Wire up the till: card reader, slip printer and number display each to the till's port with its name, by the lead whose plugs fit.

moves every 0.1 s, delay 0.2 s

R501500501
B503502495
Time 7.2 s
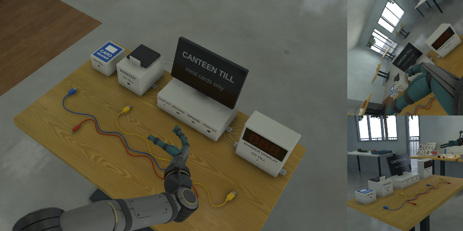C552 R503692387437496578570542559081t513490603i518589604m503590605e453649303

B509507482
B518514464
B527519449
B533523438
B536525433
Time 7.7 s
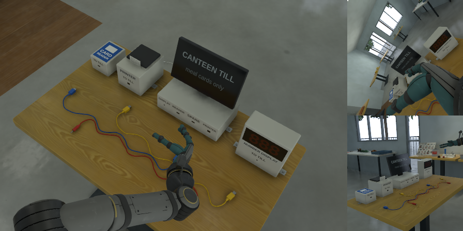C552 R508692389443495582574542553081t513490603i518589604m503590605e452649307

B535525433
B532522440
B525518451
B517512467
B508506484
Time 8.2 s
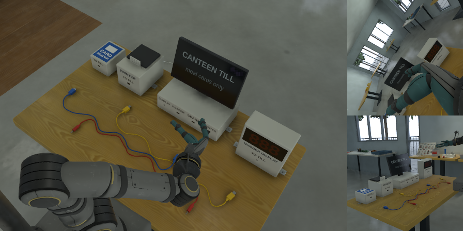C552 R521692397463496593584542535081t513490603i518589604m503590605e448649329

hold
hold
hold
hold
hold
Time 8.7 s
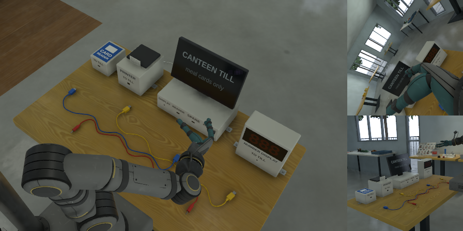C552 R524692398467496594585542531081t513490603i518589604m503590605e448649335

Ri499500500m500496500
Ri498500500m500476497
Ri496500500m501455480
Ri496500500m501454466
Rm501472462
Rm501489475
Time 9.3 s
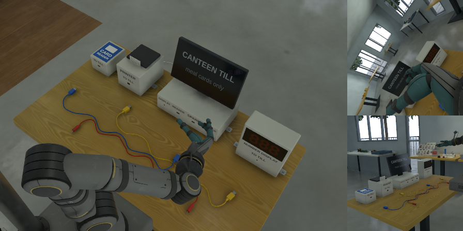C552 R524692398467496594585542531070t513490603i515589604m504555596e448649335

hold
Rm500499496
hold
R502502502499500501500m500500499
R504508506497501503500
R507518513494503505500
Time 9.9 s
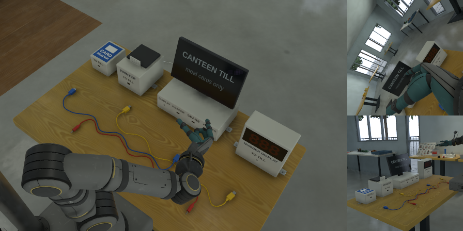C552 R524692398467496594585542531060t513489603i513588604m505536563e448649335

R509529521490505508500
R510541528486507510500e519497503
R509553534481508512500e524497505
R505563536477510512500e528498509
R500570536473511510500e528499516
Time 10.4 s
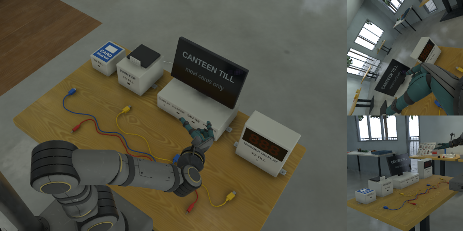C552 R526701404472503596583551523060t513489603i513588604m505536562e452648337

R492575533469512508500e527500522
R485576527467513504500e525501528
R479572521465513499500
R475566513465512494500
R472556506467511489500e510507540
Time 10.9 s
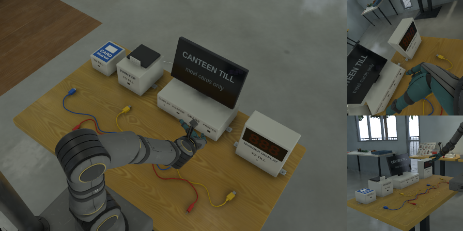C552 R526732418484538591575564486060t513489603i513588604m505536562e464647344

R472545500469509485500e503509540
R473533496473507481500e497510539
R475522493476505480500e493511535
R477513493481503480500
R481506493485502481500
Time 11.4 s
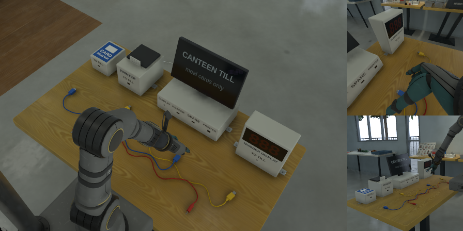C552 R515757420507576565578536449060t513489603i513588604m505536562e468650360

R485502495489501484500
R490500496493500488500
R494499498
R498499499498500497500
hold
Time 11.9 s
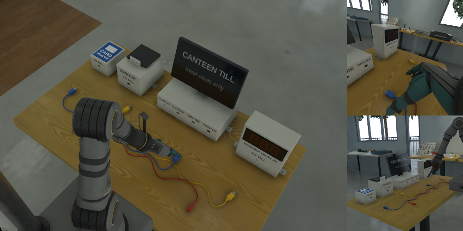C552 R507761417530583547582503443060t513489603i513588604m505536562e464654371

hold
R501500500
hold
hold
hold
R502500500
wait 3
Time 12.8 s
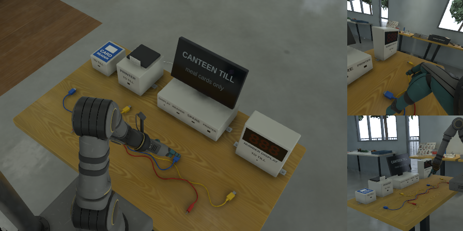C552 R507760417532583545582500443060t513489603i513588604m505536562e464655372

R501509498t500502501i500498501
R502520497t500507501i500492501
R503534496t500512501i500488501
R504542496t500512501i500488500
R506540500i500489500
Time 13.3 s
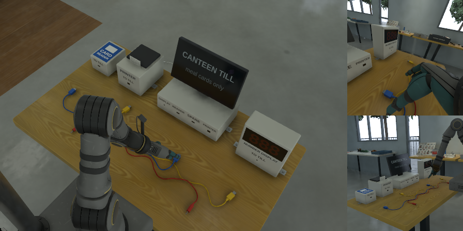C552 R507764416532583545582500443054t513492604i513582606m505536562e464656374

R507531504t500506499i500490500
R506519506t500503498i500495500
R505510505t500507499i500497500
Rt500504500i500494499
R502501501t501523497i502475494m500500498
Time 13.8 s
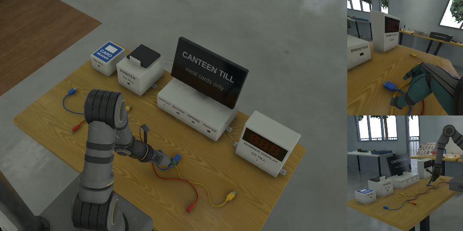C552 R509778417532583545582499443034t513506605i513567606m505536562e466666387

Rt500502500i499500500m500501500
Rt499500500i499507501m500500501
Rm500500501
Rt500497500
R502501500t500503500i500496500
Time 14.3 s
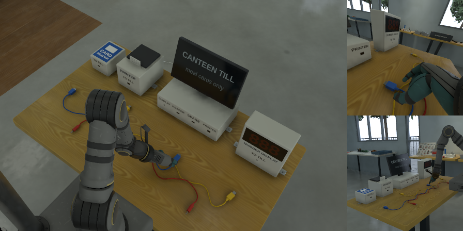C552 R510779418532583545582500443023t513514604i513563605m505537562e467667388

R507506503500501500500t500507500
R512512507500503500500t500506500i500495500
R514517510t500505500i500495500
R513518510t500504500i500495500e503518515
R509514508t500504500i500495500
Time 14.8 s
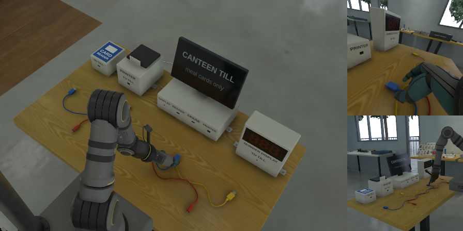C552 R512782419533583545581499441018t512518604i513561605m505536562e467669390

R505509505t500504500i500494500
R503504503t500504500i500494500
Rt500504500i500494500
Rt500504500i501494500
Rt500501500i501497500
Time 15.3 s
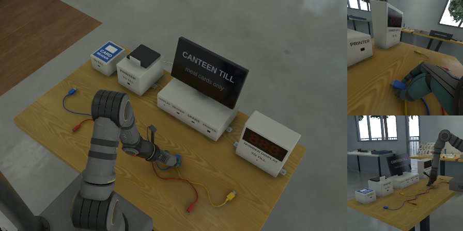C552 R515786422533583545580500441009t513523605i513553606m505536562e468674394

Rt500506498i501494498m500500499
Rt500512496i501489495m500500497
Rt501516495i502485494
R501501500500501500500m500500497
Rm500500497
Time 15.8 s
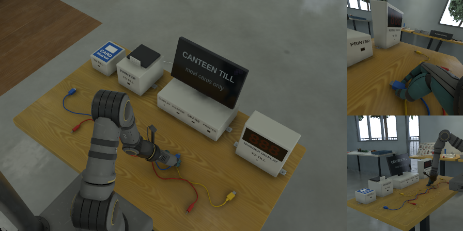C552 R515786422533583545581500441007t513524604i513550605m505537561e469674394

hold
Rm500500497
R501499500
R501492500
R501483501m500500498
R498471510t500511497i501491497m500500498
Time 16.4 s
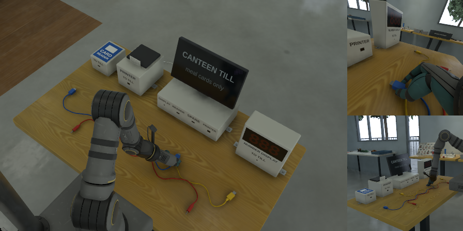C552 R515786422533583544580500440006t514524604i513550605m505537556e469674394

R495465522t500507498i501495498m500500498
R491474540500499500500m500501498
R488488554501499500500i501494498m500501499
R486500562
R486504564
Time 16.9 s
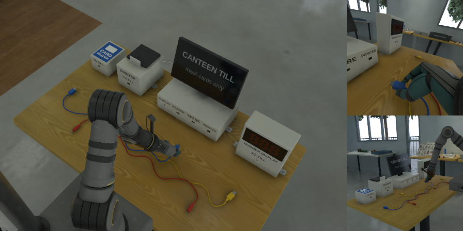C552 R514776429534583544580500440007t513525604i513551605m505537554e468668389

R490505558t501508498i501491497
R496505551501499500500t501509498i501490497
R503504538t502511497i502488496
R507502527t501512497i502487496
R508501516t502514496i503486495
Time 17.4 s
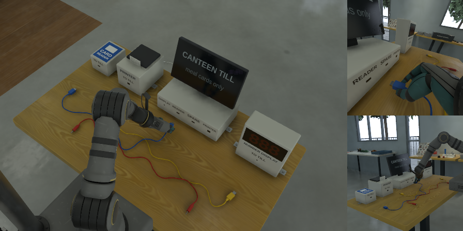C552 R508777454533583545580500440007t513525604i513551605m505538553e468679397

R506500509t501510497i501491497m500500499
R504500504t501506498i501494498
Rm500500501
Rm500500501
Rt501507499
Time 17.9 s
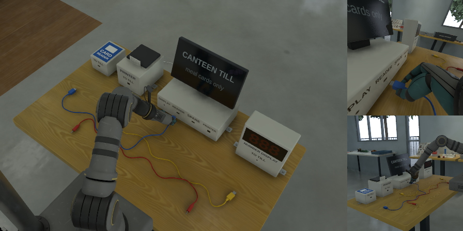C552 R510778462533583546581500441007t513525604i513551605m505538553e469684400

hold
R501499500
R503499502500501501500
R505499504500503501500
R506499506500504501500
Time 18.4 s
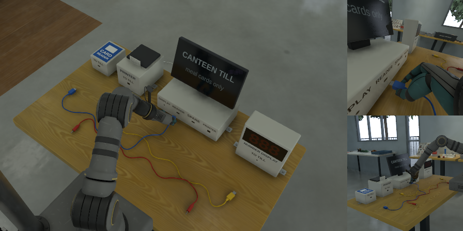C552 R511778462533582546581500441007t513524604i513551605m505538553e469684400

R506499506
R506499506
R505499505501501500500
R504499504
R503499503500502500500
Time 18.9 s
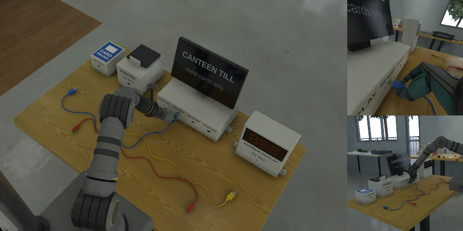C552 R513778465534583544579501438007t513525605i513551605m505538553e470687401

R502500502
R502500502t503508498i501492498
Rt503510497i501490497
Rt504511497i502489497
Rt504512497i502487496m500500499
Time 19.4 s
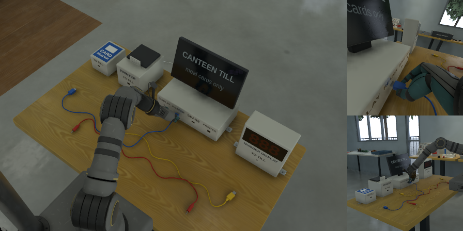C552 R513777466535583544577501437007t512525604i513551605m505538553e471688402

Rt503513496i502486495
Rt504514495i502485494
R502500501501501500500t504518494i503482493
R502500502500503500500t505528488i505473487m500500501
R502500504500505500500t506532485i507470483
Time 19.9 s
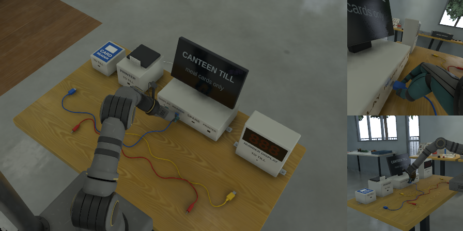C552 R513777466535583544577501437006t513525604i513550605m506538553e471688402

R502500505500507501500t506533484i507469482
R503500506500507501500
R504500506500506500500m500500499
R505500506500506500500
R505500507501505500500
